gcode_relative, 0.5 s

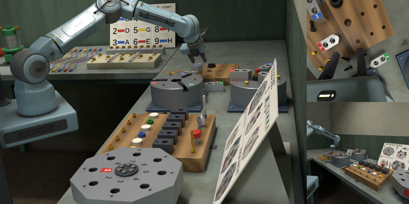R 790 -28 113, 47 18 -86, 54 -83 12, 47. Base. Camera -166 -1643 622, 37 86 -35, 90 -43 -9

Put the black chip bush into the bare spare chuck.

G91 G1 X74.0 Y75.5 Z-30.6 A10.3 B-4.4 C-10.7 S46.9
